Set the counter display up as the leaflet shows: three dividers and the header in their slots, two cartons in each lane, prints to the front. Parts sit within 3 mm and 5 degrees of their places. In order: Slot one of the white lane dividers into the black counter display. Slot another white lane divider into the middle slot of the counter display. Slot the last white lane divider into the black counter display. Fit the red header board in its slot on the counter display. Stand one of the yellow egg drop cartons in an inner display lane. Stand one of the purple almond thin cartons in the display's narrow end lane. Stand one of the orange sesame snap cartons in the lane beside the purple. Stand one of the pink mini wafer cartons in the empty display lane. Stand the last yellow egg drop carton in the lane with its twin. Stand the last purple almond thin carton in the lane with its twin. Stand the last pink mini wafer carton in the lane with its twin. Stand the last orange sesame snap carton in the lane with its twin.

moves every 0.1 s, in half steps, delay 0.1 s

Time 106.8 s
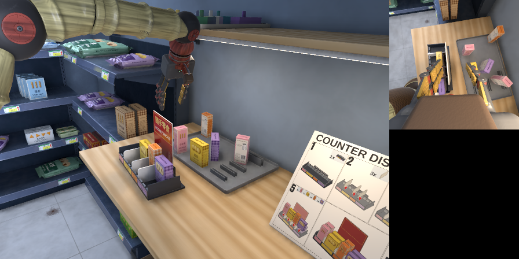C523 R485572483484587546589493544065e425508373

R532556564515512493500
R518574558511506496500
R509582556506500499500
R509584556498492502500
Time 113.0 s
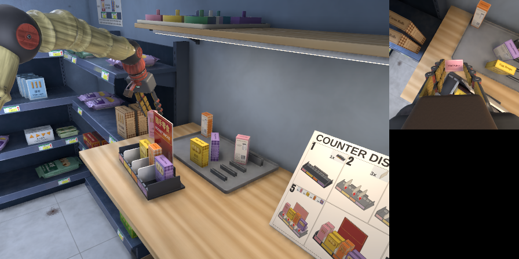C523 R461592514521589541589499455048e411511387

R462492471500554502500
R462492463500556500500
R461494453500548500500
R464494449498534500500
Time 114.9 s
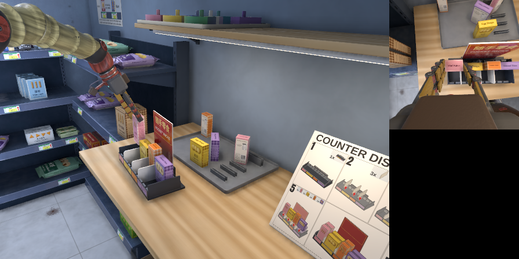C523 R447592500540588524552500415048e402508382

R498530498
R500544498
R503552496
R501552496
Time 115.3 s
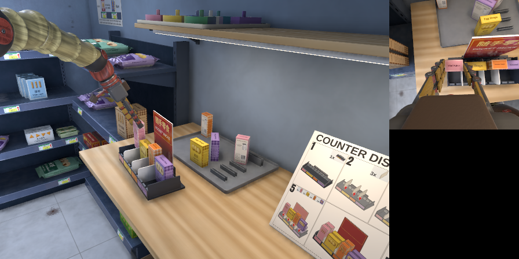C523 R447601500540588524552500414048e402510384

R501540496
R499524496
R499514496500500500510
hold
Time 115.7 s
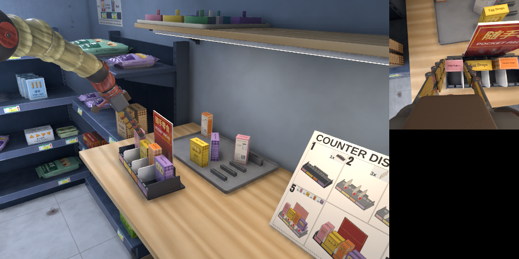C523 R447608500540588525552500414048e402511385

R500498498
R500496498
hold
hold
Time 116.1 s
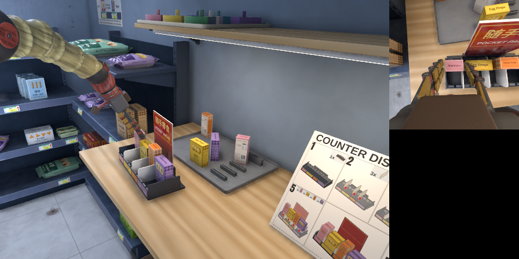C523 R447609500540588524552500414058e402511386

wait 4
R500498498
hold
hold
hold
R495484493
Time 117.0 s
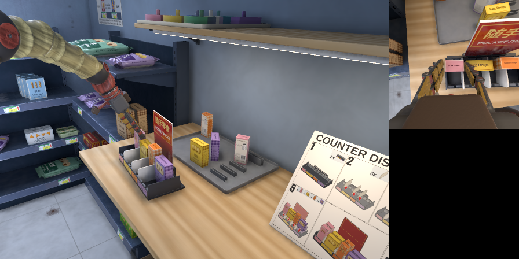C523 R447609500540588524552500414058e402511386

R490472490500500500537
R484450487
R486436485
R506418489498500500500
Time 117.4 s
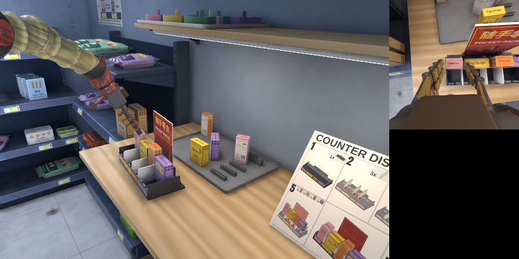C523 R445603499540588524552500414058e401510383

R527410495
R551408501493500503500
R564414505491498505500
R576432505490496509500
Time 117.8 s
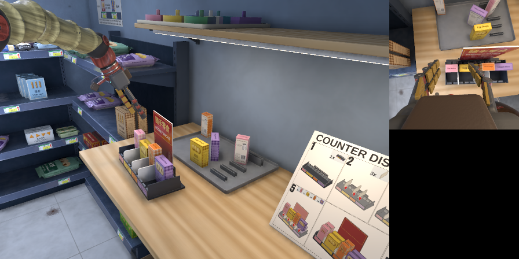C523 R453583499538590521552498415088e404507382

R581456504490496510500
R585488498492496511500
R588516495492496511500
R587542489494496511500
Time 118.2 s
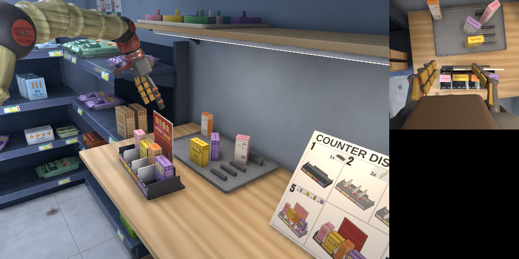C523 R470580499530594516556497417095e413511389

R586556482496494511500
R583566478496494511500
R581564475496494510500
R581564477494496509500
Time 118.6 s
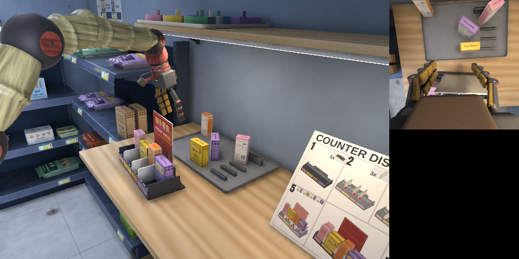C523 R487593496521597514559499419095e423516393

R581556477494496511500
R574544482494498511500
R564532485497498508500
R544518489497500506500
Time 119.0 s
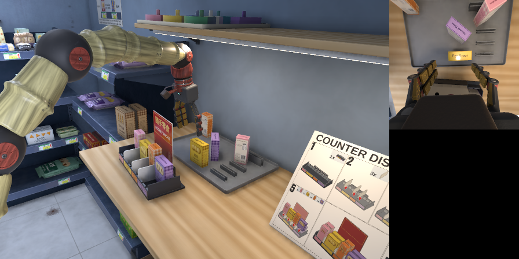C523 R503603492513599510561500421095e434523398

R530508491
R513502494
R505500497500500500500
hold
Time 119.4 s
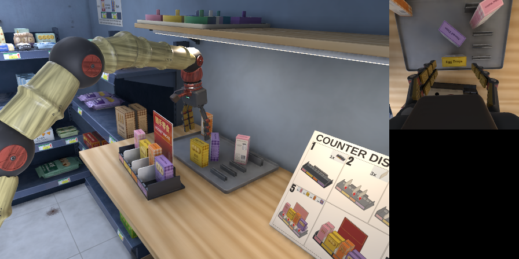C523 R507605492511599509561500421095e437526400

hold
R501510496
R502524498
R506542501
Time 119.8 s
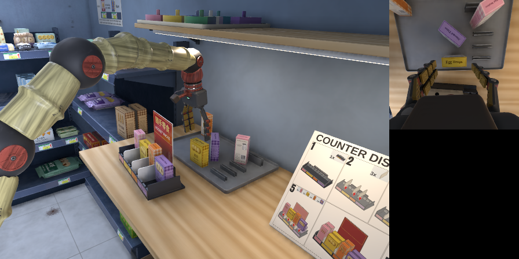C523 R507608492511599509561500421095e438526400

R508550501
R506544501
R502526498
R500508498
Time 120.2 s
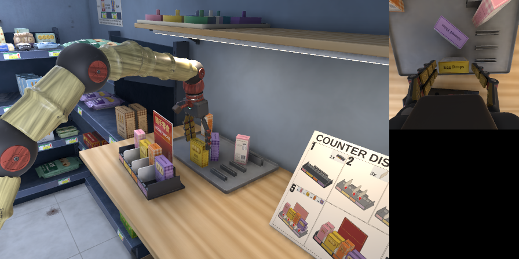C523 R508616493511599509561500421095e439529402

hold
hold
R501496496500500500477
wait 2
R498496498
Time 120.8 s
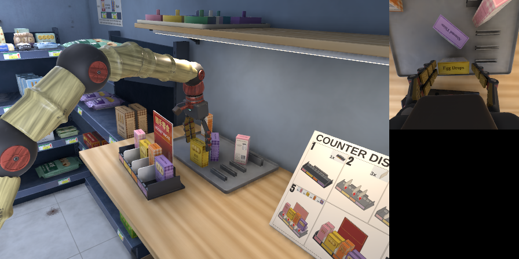C523 R509617493511599509561500421095e440529402

hold
hold
hold
hold
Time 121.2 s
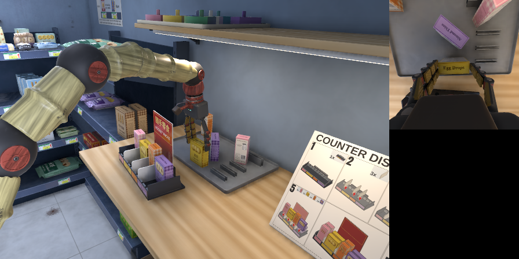C523 R508617493511599509561500421079e440529402

hold
hold
R501498496500500500492
hold
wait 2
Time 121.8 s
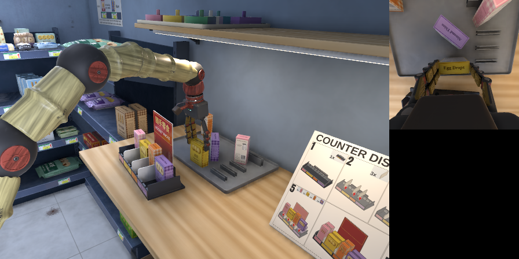C523 R508617493511599509561500421078e440529402

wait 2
R501484496
R498468498
R494452499
R485448504502500498500
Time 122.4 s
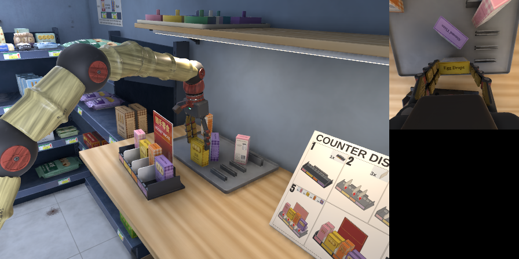C523 R508614493511599509561500421078e439528401

R463446512505498495500
R439446522505498493500
R420444531506498491500
R410446537505498493500
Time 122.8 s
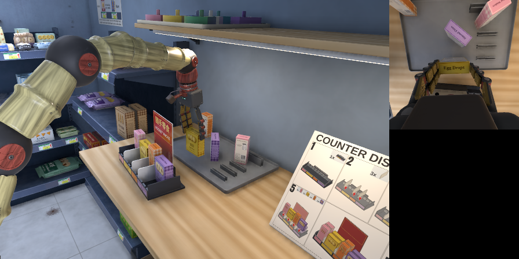C523 R500603496515598512562500421078e431523399

R412446542505498497500
R414442542
R416440542501500504500
R414438542501500506500
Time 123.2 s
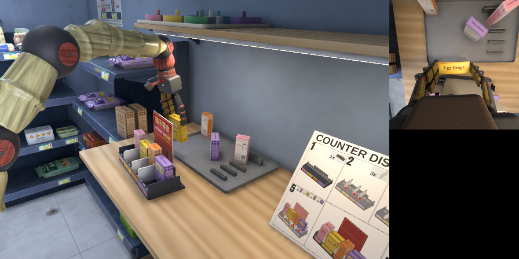C523 R484594504518597514562500422078e424520400

R413438534499500506500
R412440526499500506500
R416448506497502508500
R422462483497504508500
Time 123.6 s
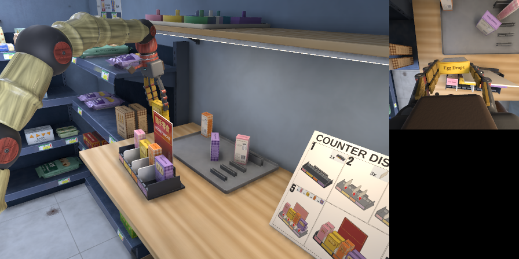C523 R466582512515598513562501422078e418520404

R429480453495504507500
R433496430495506507500
R444514411495508507500
R457532405495508505500
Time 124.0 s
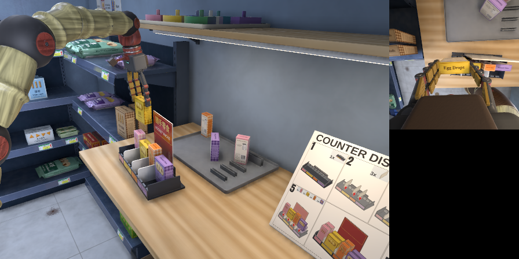C523 R451578505511599510559502420078e412514397

R475552406495508503500
R492562415496508499500
R506564430498506498500
R513554447501504496500
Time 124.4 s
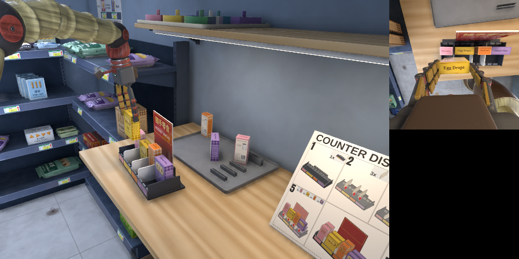C523 R445588487510599507555501416078e407507382

R512538464501504496500
R508522475
R502510486
R501500494
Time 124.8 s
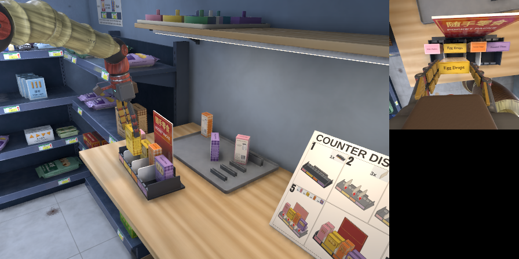C523 R447598479512599507552500415078e406506376

hold
hold
R500504498502502498500
R502516500501504496500
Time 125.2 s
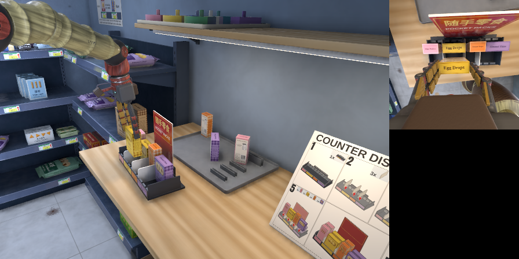C523 R447599479513599508552500415078e406506376

R504536501
R508552501
R508562499
R504558499502500500500
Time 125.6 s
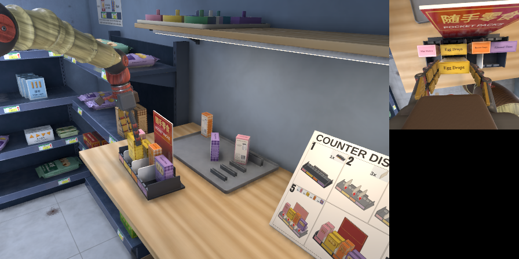C523 R448609480514599507551499414078e407508379

R500540498
R499522496502500500510
R501506496
hold
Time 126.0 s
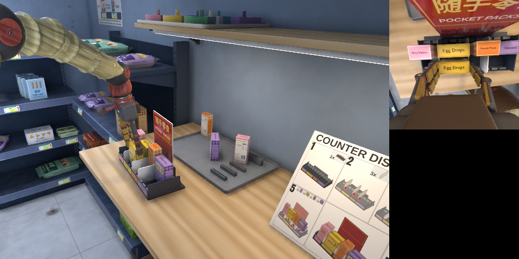C523 R448616480514599508551500414078e408509381

hold
hold
R498498498
hold
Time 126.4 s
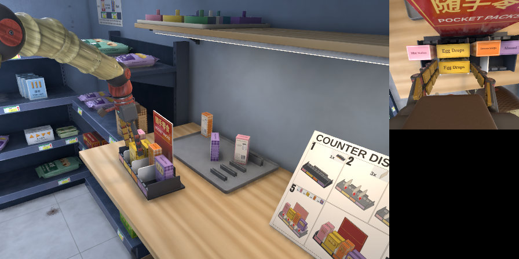C523 R449616480514599508551500414088e408509381

hold
hold
R497484495
R493468493
R489444492
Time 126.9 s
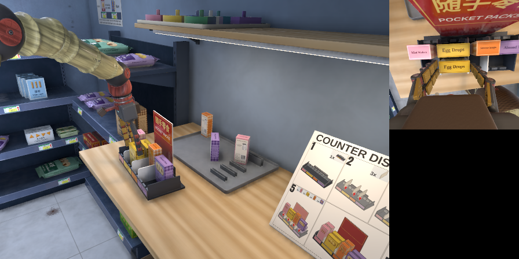C523 R448613479514599508551500414088e407508380

R491428494
R505414509500500498500
R523408522498500498500
R543408534497504495500
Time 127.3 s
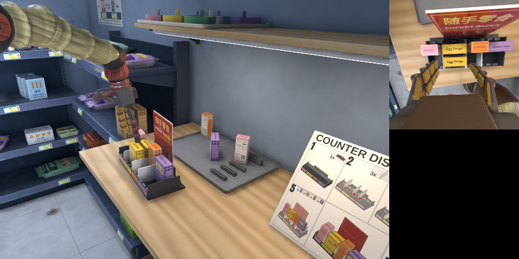C523 R449597481515599508551499414088e407507378

R556414540497510493507
R568424544500516490500
R576436543500520486500
R585456539501524484500
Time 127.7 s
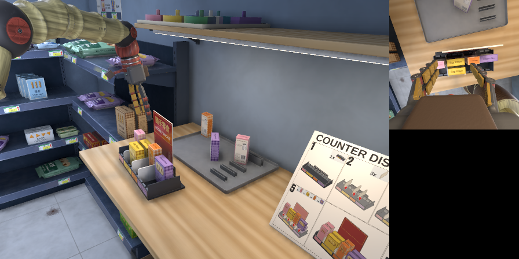C523 R462582490521598505542495409088e411510387

R592480534503526484500
R597508529507526483500
R599532525509526483500
R596550521511526486500
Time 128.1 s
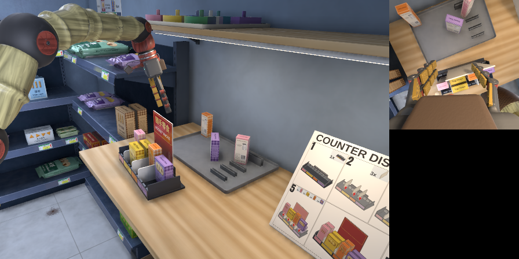C523 R481582497532595503524495403095e418516397

R592560518510526488500
R591560516510524490500
R591558516509522493500
R592554518506518499500
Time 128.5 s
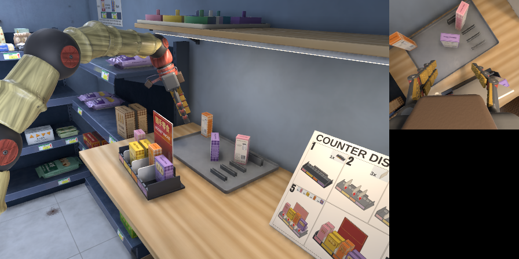C523 R497593500538593502508499400095e424522403

R592550520503514505500
R582540518501510506500
R569528514499506506500
R547514510499504506500
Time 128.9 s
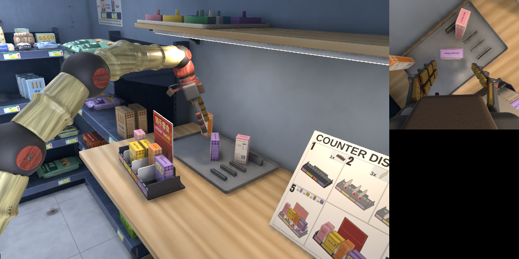C523 R515603505534594500499500400095e436535412

R530508503
R512504500
hold
hold
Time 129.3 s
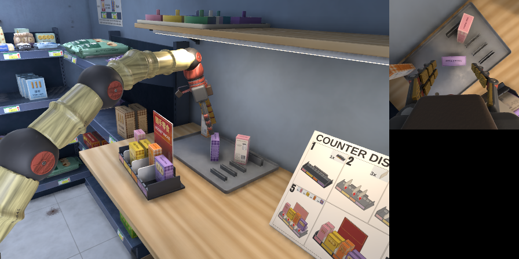C523 R520605506532595499497500400095e442543417

R501498496
hold
hold
hold
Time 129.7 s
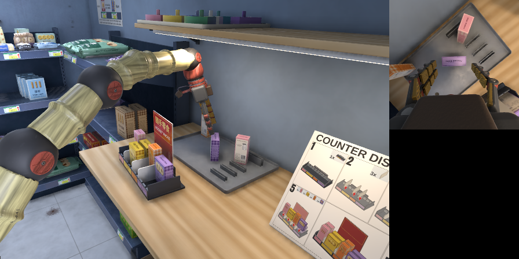C523 R520605506532595499498500400095e442543417

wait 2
R505512495
R509528495
R515546494
R517548497502500500500
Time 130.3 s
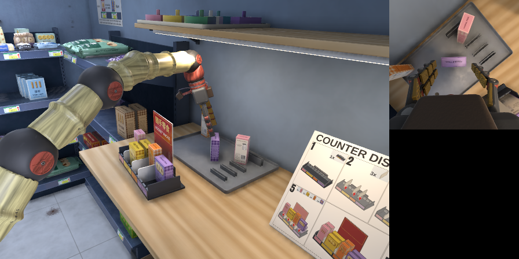C523 R521608506532595499498500400095e443544417

R515542494
R509526495
R503508496
hold
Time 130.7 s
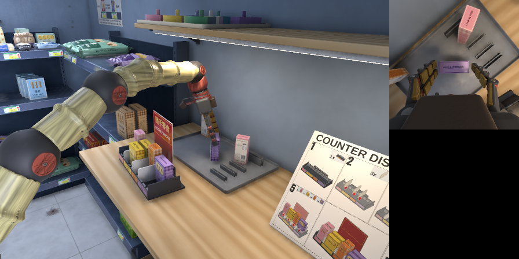C523 R524617506532595499497500400095e445547417

hold
R499496496500500500477
hold
hold
hold
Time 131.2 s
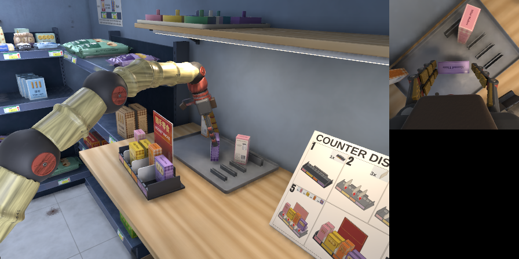C523 R524617506532595499497500400095e445547418

hold
hold
hold
hold
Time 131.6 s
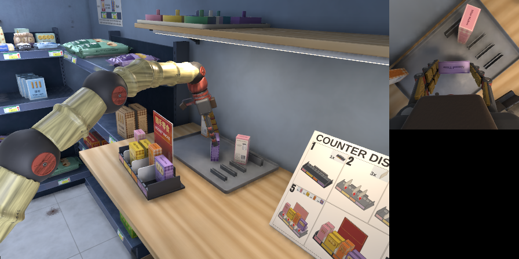C523 R524617506532595499498500400079e445546417

hold
R501498496500500500492
hold
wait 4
R499484496
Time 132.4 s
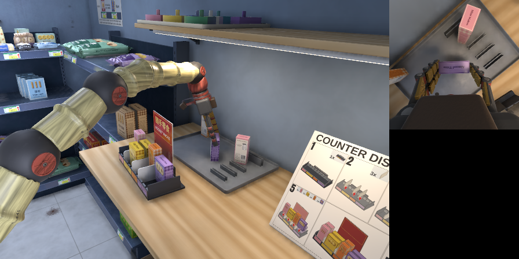C523 R524617506532595499498500400078e445547418

R499468494
R497448491
R495438483
R488442465502496498500
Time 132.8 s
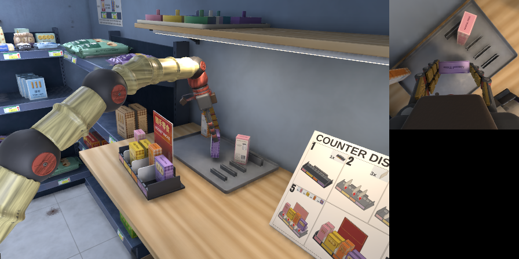C523 R524611505532595499498500400078e445545417

R481450446502490498500
R475458433501472496500
R474464429500454498500
R475474433498440498500
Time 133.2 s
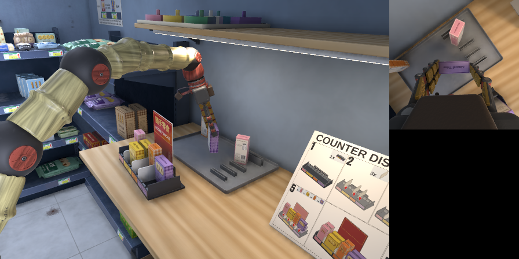C523 R519601493534594507517501401078e437527401

R478478439498434500500
R480480450498432500500
R481482454498434500500
R481482456496434499500
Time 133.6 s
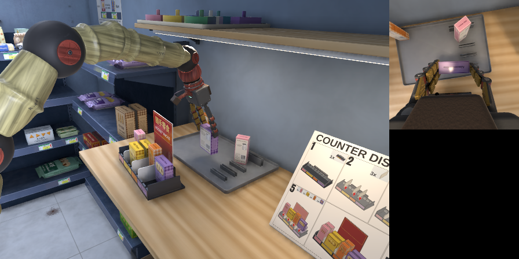C523 R515598483528594521560500420078e431516386

R481482456496434501500
R481482456498436502500
R481482456498436502500
R477482455498434500500
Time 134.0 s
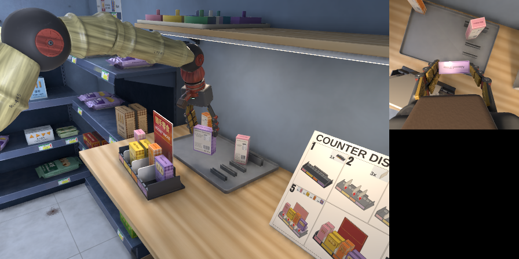C523 R511595474516594529589499455078e429512377

R475482455498432500500
R473484455498432502500
R473482457498430502500
R471484458498430502500
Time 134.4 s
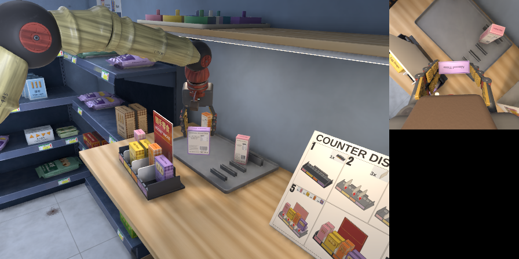C523 R506592466501595532600498503078e429510372

R469484458498432502500
R467484458498432502500
R466484460498430502500
R464486461498430502500
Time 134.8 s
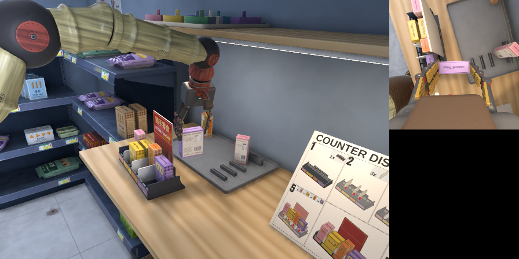C523 R499590458485595528587499549078e430509370

R462488463498430502500
R459488465498430502500
R457488466500430502500
R457490468500430502500
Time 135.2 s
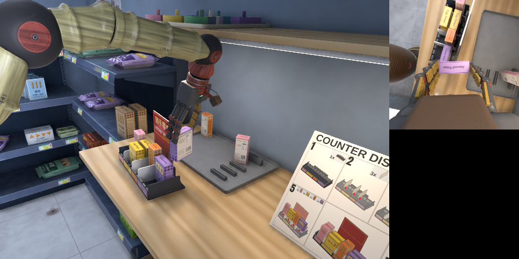C523 R491588451473595517553500585078e430509371

R458492471500430502500
R460494475498430502500
R459496479498430502500
R458498483500430502500
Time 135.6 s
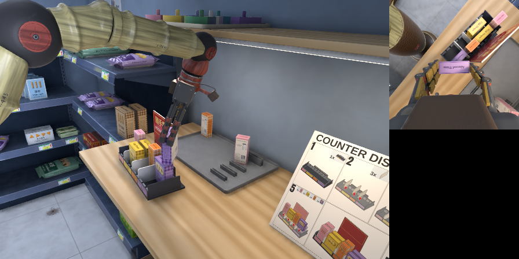C523 R484587446468595504512500599078e430509372

R456502484501432504500
R453510488500434502500
R452520494500438500500
R457532503500452498500
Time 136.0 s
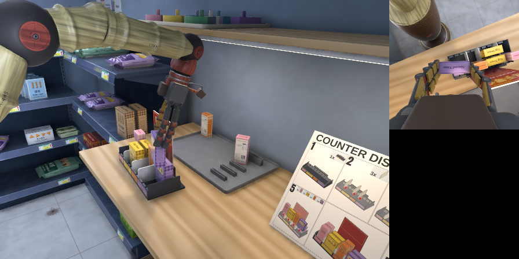C523 R473590444470594486460500592078e426509375

R464542510500470498500
R476538510500486498500
R486528508503496496500
R493512503
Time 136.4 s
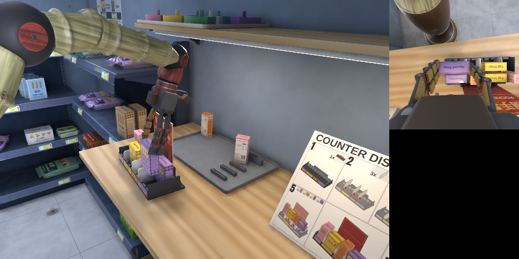C523 R468598447473595482447501585078e423510377

hold
hold
hold
hold
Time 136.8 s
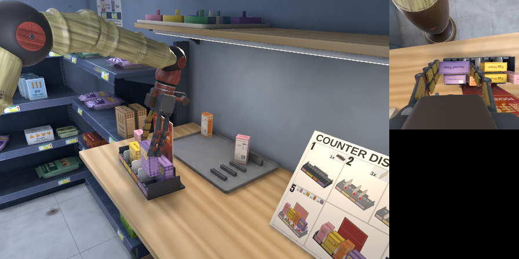C523 R467598447474595483447501585078e423510377

hold
R500506498
R504518499500502500500
R506538501
